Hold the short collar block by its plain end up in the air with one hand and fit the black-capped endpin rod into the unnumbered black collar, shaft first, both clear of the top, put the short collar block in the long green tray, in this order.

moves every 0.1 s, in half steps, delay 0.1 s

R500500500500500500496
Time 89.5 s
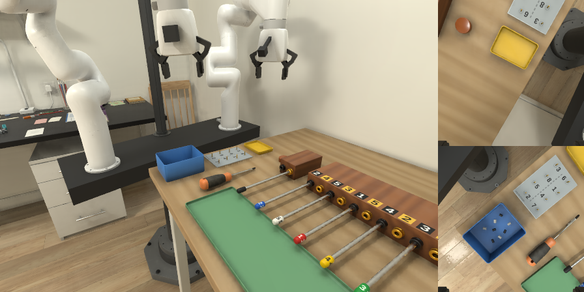C524 R476521415505600507599496483089e370465439 L548530467499600499415500553089e517466569

R510506493502504499500 L508508491499502503500
R525512481506508498490 L519520475495506504500
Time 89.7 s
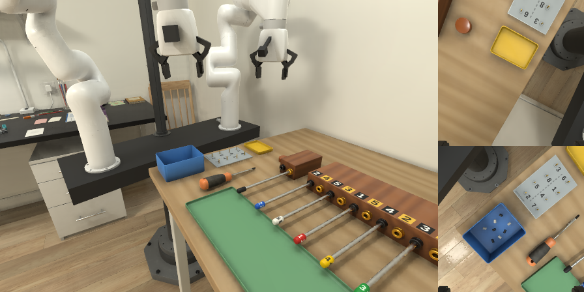C524 R476521415506600507598496483085e370465439 L548530466499600499415500553089e517466569

R546524468510514497500 L532534456492510509500
R560530459513518494492 L539544443489514512500
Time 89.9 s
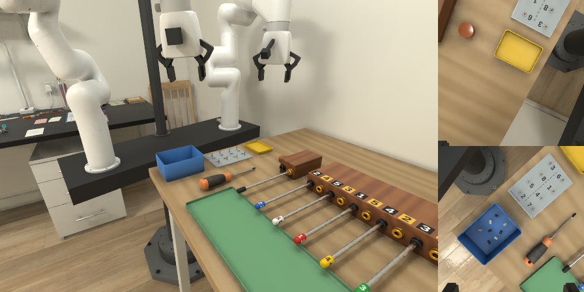C524 R480523413507599510598496479078e373465439 L550533463496600497417499556089e517466567

R571536452517520493500 L549552436485516513500
R572536449517522493492 L550554433485516513500
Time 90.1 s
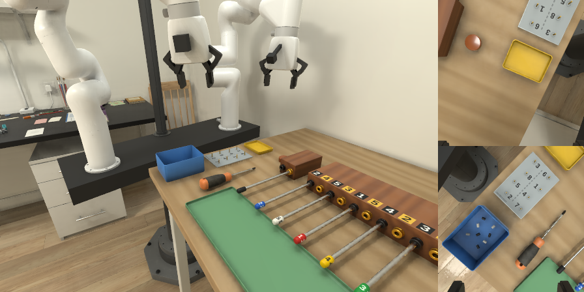C524 R487526408509598515596495472070e379464438 L555538456491599493420497560089e518464560

R572536449517522493500 L549552432485516513500
R574536449517524493492 L549554432485518513500
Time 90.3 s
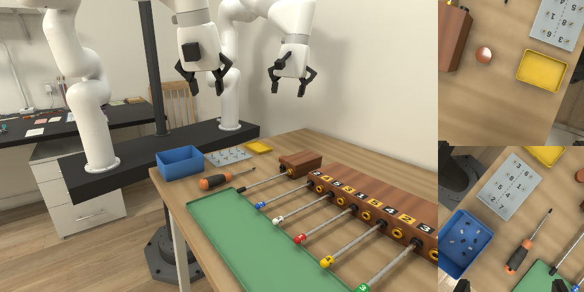C524 R495530403513597520593495464063e388464438 L560543449486598489424496565089e519464551

R574536449517524493500 L552554433483516514500
R574536451516524491492 L551552431483516512500
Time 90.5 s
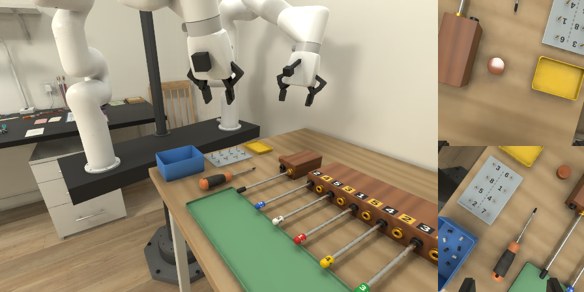C524 R502534397517596524589495455056e398465437 L565549442480597486429496571089e519464540

R574536449516522491500 L550554433485516511500
R574534449516522491492 L547554432485516513500
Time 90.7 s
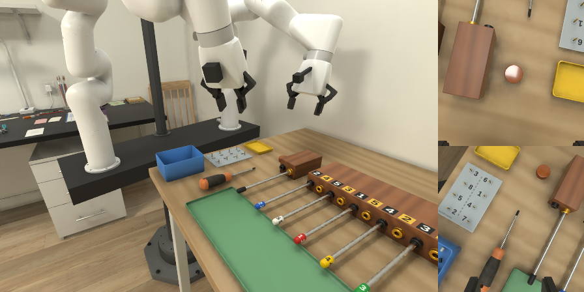C524 R510538392522593528585496447049e408467436 L571555435475595482434497575089e520467528

R574536451517522493500 L544560433484516516500
R573536451517522493496 L532564435484518516500
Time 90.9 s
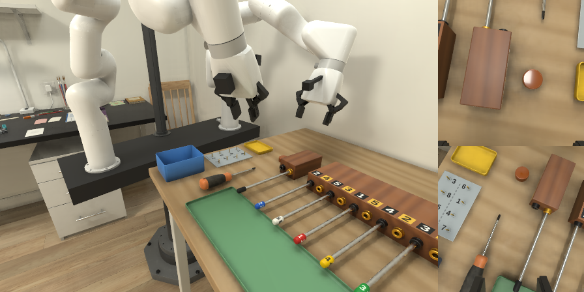C524 R519542386527591532580497441041e417471433 L576561427469593479439497579089e523472516

R564530456514520491500 L516564446485516513500
R548524468511516494500 L498556467489510510500
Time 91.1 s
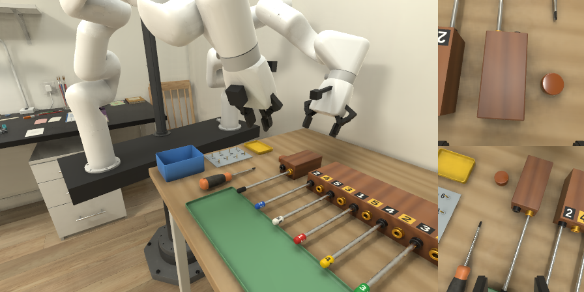C524 R526545381531588535575499434038e425476429 L579568420462590477445498583089e528478507

R530512482507510496500 L491534484491506505500
R515506493
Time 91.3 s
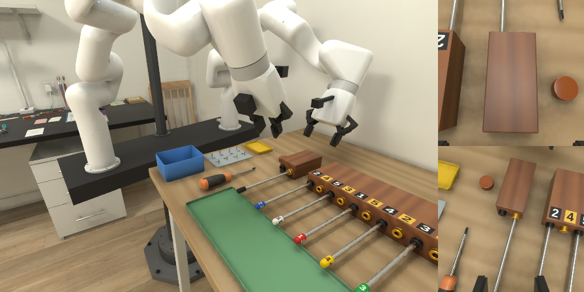C524 R531547378534587536572500430038e429480426 L578573418458587475448499585089e531483503

L497502499
hold
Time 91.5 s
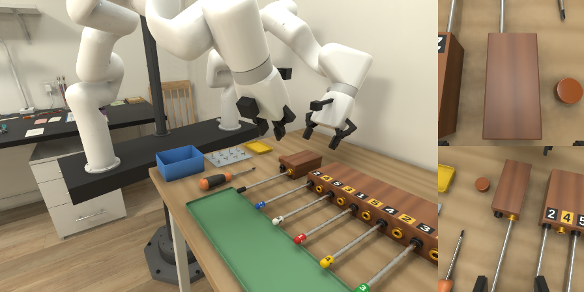C524 R532548377535586536571500430038e430481425 L578574417458587474448500586089e532483502

hold
hold
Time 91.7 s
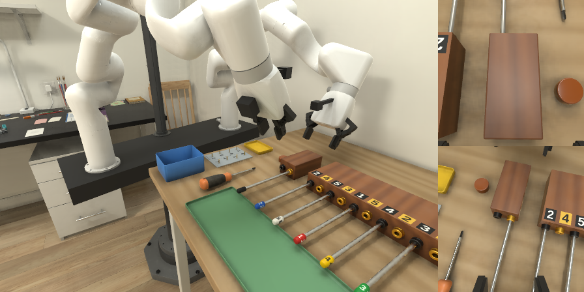C524 R532548377535586536571500430038e430481425 L578574417458587474448500585089e532483503

L483518493500500500497
L467538483500502500488
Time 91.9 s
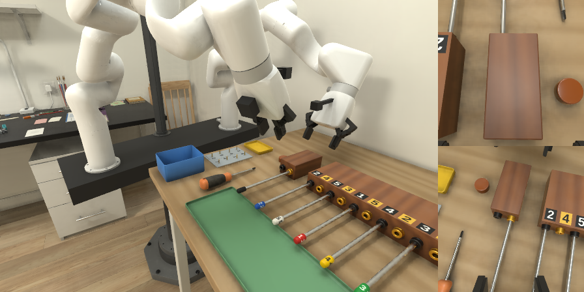C524 R532548377536586536571500430038e430481425 L578574417458587474448501585089e532483503

L457558478e486516477
L464562480500500500500e488520475
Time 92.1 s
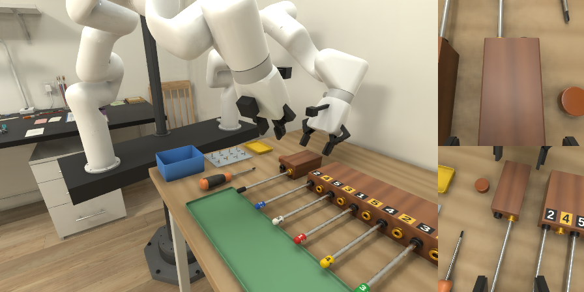C524 R532548377536586536571500430038e430481425 L573580415457587475449500586077e531484501

L474554485
L482538489
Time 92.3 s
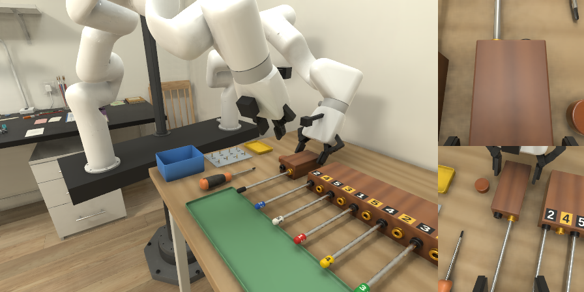C524 R532548377536586536571500430038e430481425 L570586413457587475449500586077e530486499

L489518493
hold
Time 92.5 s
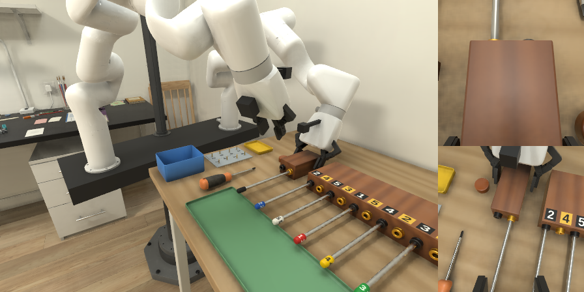C524 R532548377536586536571500430038e430481425 L568590412458587475449500586077e529488497

hold
L500500500500500500463
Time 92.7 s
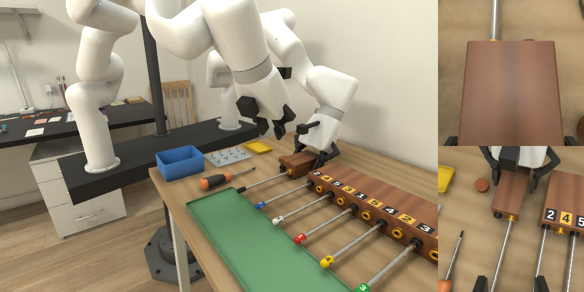C524 R532548377536586536571500430038e430481425 L568590412458587475449500586077e529488497

hold
hold
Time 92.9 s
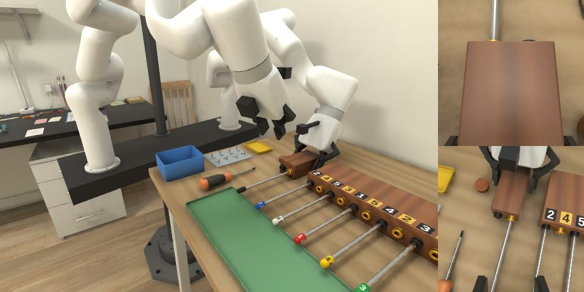C524 R532548377536586536571500430038e430481425 L568590412458587475449500586075e529488497

hold
hold
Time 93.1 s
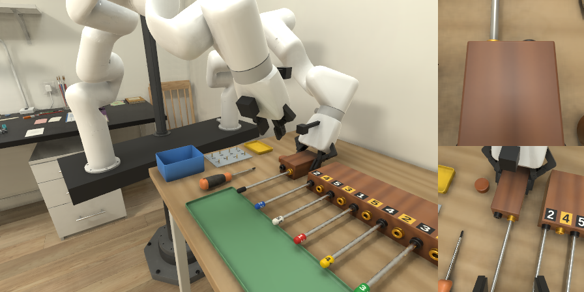C524 R532548377536586536571500430038e430481425 L568590412458587475449500586059e529488497

hold
L497480499
L494460496
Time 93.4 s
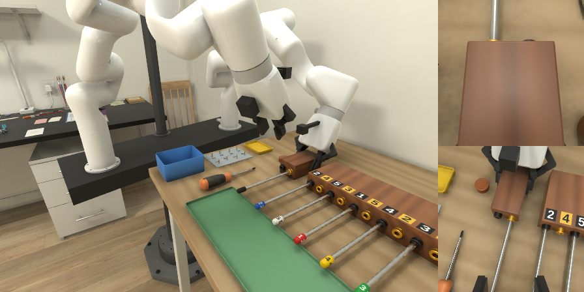C524 R532548377536586536571500430038e430481425 L568590412458587475449500586059e529488497

L491436490498498501500
L487430492499496503500
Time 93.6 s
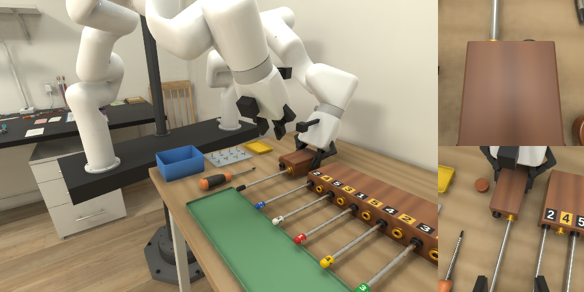C524 R532548377536586536571500430038e430481425 L567587412458587475449500586059e528486498

L482434495496488506500
L475440495494480506500
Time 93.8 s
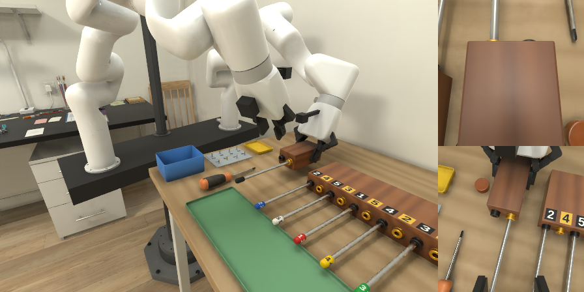C524 R532548377536586536571500430038e430481425 L566579411458587474447500585059e527484501

R500500500 L473448496494476508500
L471458495494478508500
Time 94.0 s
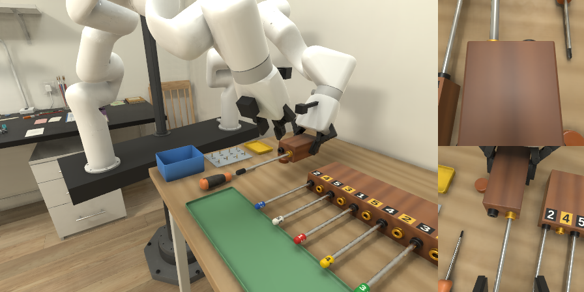C524 R532548377535586536571500430038e430481425 L563573410459586469441500581059e525480505

L480472498494482508500
L487480498494486506500
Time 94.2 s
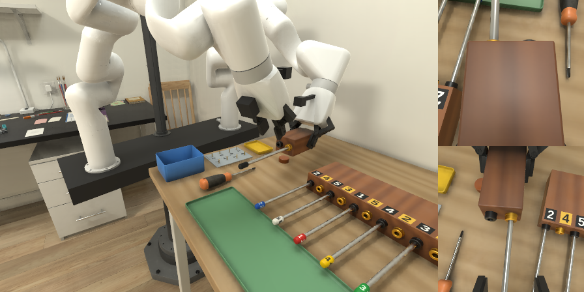C524 R532548377536586536571500430038e430481425 L560569410459584464434500575059e523477508

L494488500497492503500
hold
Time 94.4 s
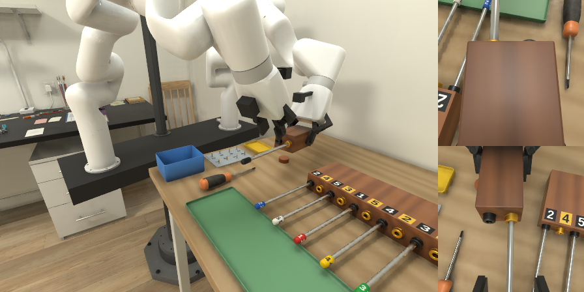C524 R532548377536586536571500430038e430481425 L559567410460582460430500571059e523475511

hold
hold
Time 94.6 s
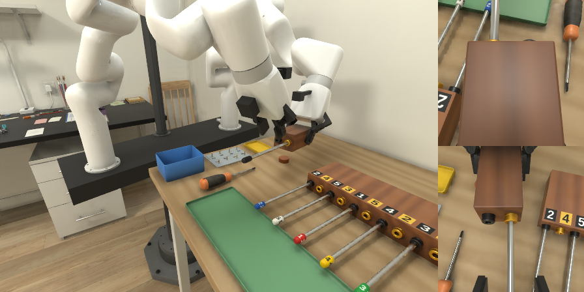C524 R532548377536586536571500430038e430481425 L558566410460582460429500570059e522474511

R509520508e509504510
R516542518
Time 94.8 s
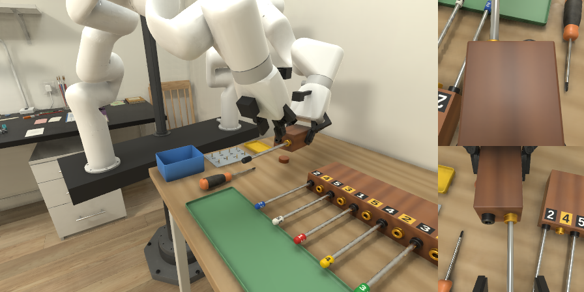C524 R532548377536586536571500430038e430481425 L558566410460582460429500571059e522475511

R524564528
R525562526499502498485
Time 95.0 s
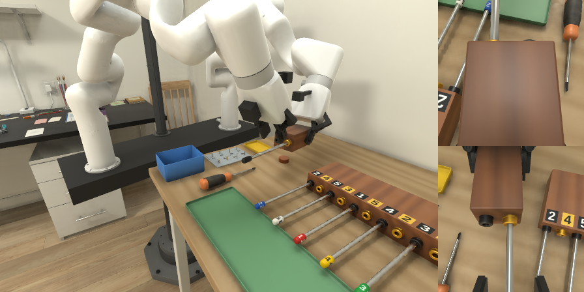C524 R534552379535586537571500430038e432482426 L558566410460582460429500571059e522475511

R521550520
R517538520500500500500
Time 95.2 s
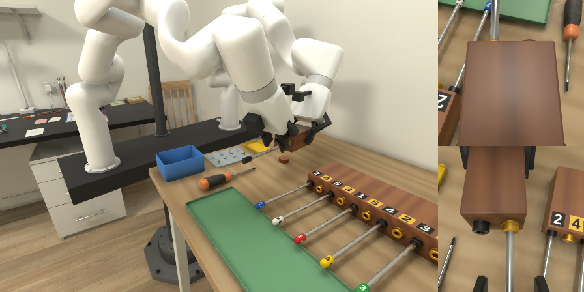C524 R536559381536586536571500430035e434484426 L558566410460582460429500571059e522475511

R508518506
R503506503
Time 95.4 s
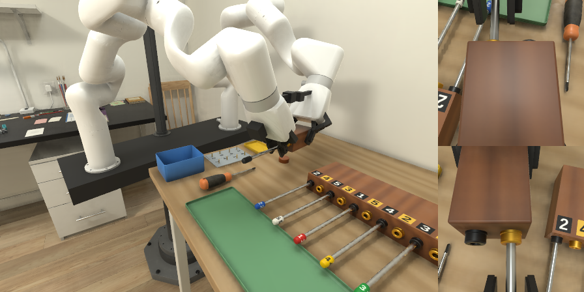C524 R538563384536586536571500430023e435485427 L558566410460582460429500571059e522475511

hold
R501498502500500500477
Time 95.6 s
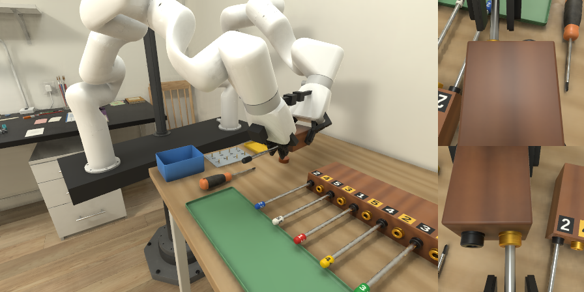C524 R538564384536586536571500430023e436485427 L558566410460582460429500571059e522475511

R500500500
hold
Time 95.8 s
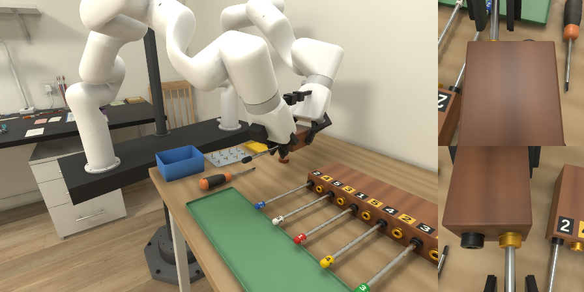C524 R538564384536586536571500430022e436485427 L558566410460582460429500571059e522475511

hold
hold
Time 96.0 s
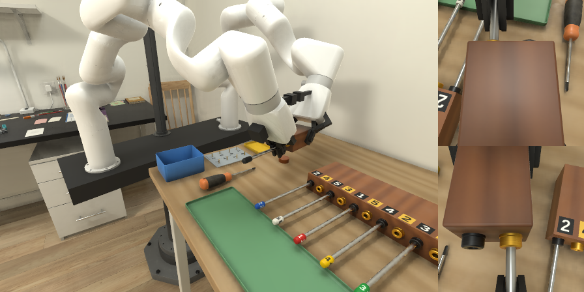C524 R538564384536586536571500430007e436485427 L558566410460582460429500570059e522475511

hold
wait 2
R484498484
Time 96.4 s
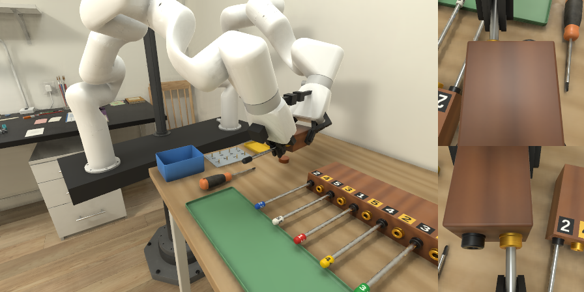C524 R538564384536586536571500430007e436485427 L558566410460582460429500570059e522475511

R468496466
R452492450
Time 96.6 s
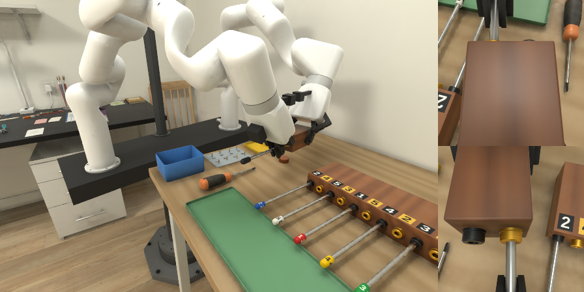C524 R536564382536586536571500430007e435485426 L558566410460582460429500571059e522475511

R447494448
R447494446
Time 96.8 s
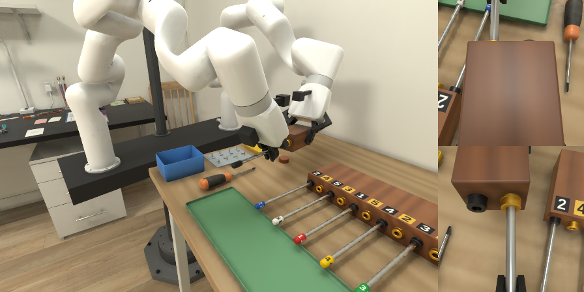C524 R531563377536586536571500430007e434484425 L558566410460582460429500570059e522475511

R446492444e487494487
R447492446e490496489 L500498500
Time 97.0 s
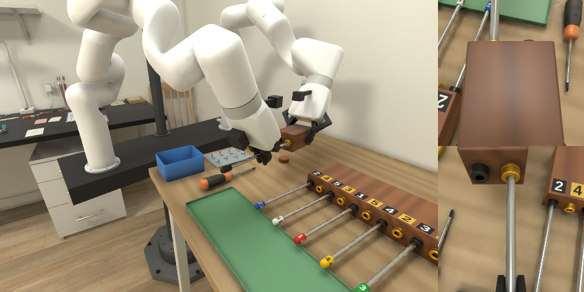C524 R525563371536586536571500430007e431483423 L558566410460582460429500570059e522475511

R450492449
R452492457
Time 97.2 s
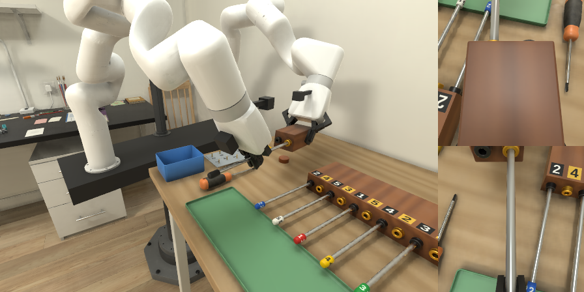C524 R519562365536586536571500430007e430482422 L558566410460582460429500570059e522475511

R455494470
R460496494
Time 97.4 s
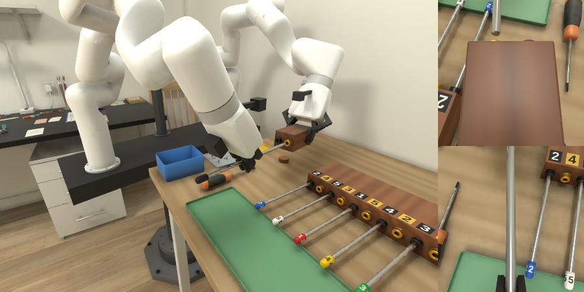C524 R514561361536586536571500430007e429482420 L558566410460582460429500571059e522475511

R468500517
R481500527
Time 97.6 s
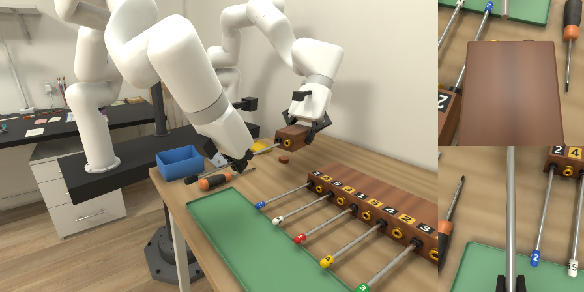C524 R510561361536586536571500429007e427480420 L558566410460582460429500571059e522475511

R497500524
R509502520
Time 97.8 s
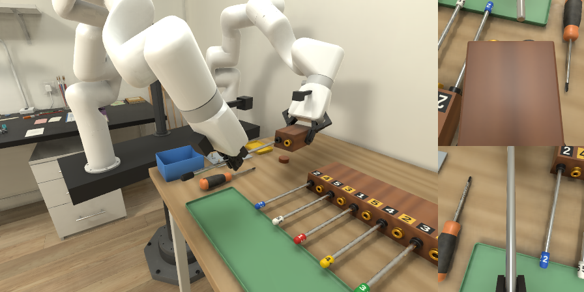C524 R509561364536586536571500430007e424478422 L558566410460582460429500571059e522475511

R514500518
R510498511
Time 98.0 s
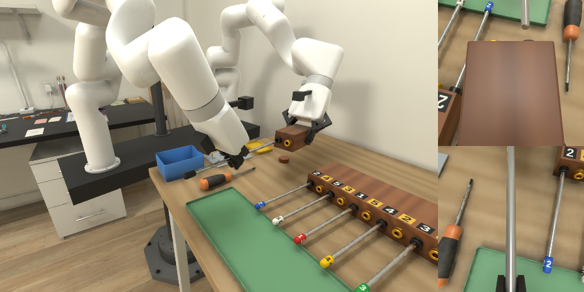C524 R510561366536586536571500430007e424477423 L558566410460582460429500571059e522475511

hold
hold
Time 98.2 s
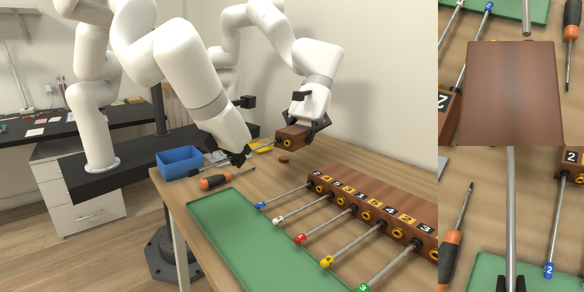C524 R511561367536586536571500430007e424477423 L558566410460582460429500571059e522475511

hold
R501500502
R504502505
R505502509
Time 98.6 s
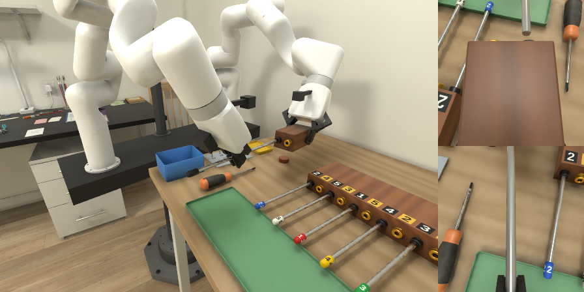C524 R511561367536586536571500430007e424477423 L558566410460582460429500571059e522475511

R507502508
R507500508
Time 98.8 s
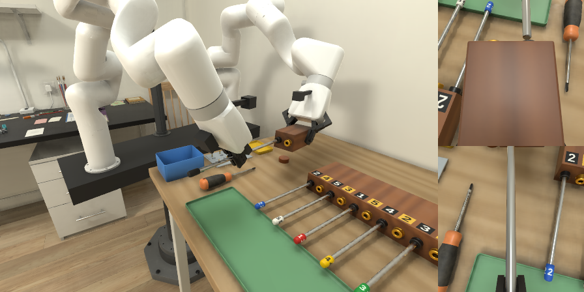C524 R511562368536586536571500430007e424477424 L558566410460582460429500571059e522475511

R509500508
R509500510
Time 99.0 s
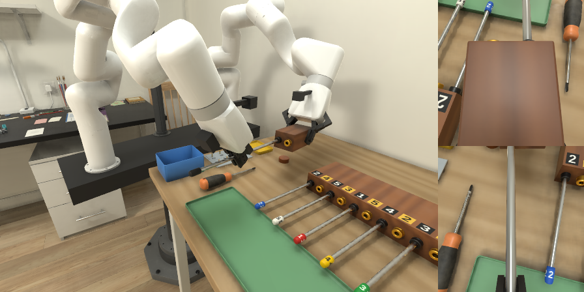C524 R512562368536586536571500429007e424477424 L558566410460582460429500571059e522475511

hold
hold
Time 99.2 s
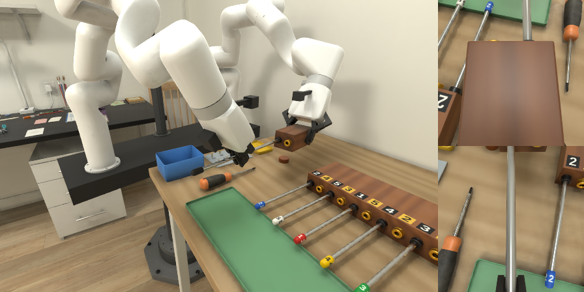C524 R513562369536586536571500430007e425477424 L558566410460582460429500571059e522475511

hold
R513500513
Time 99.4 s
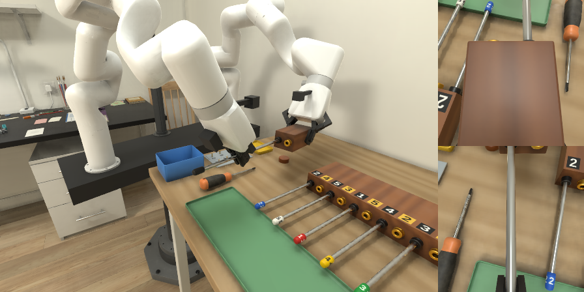C524 R513562369536586536571500430007e425477424 L558566410460582460429500571059e522475511

R528502527
R539504542
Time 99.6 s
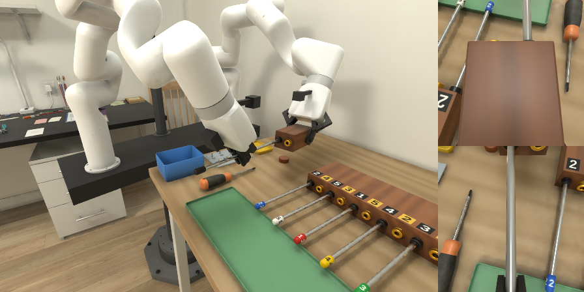C524 R515562371536586536571500429007e425477424 L558566410460582460429500570059e522475511

R538504540
R538504540e514506517
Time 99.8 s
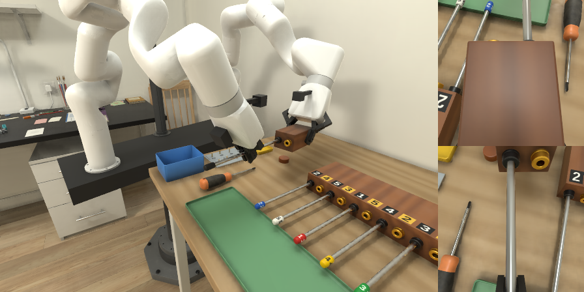C524 R519563376536586536571500430007e426478426 L558566410460582460429500571059e522475511

R543504543
R543504543
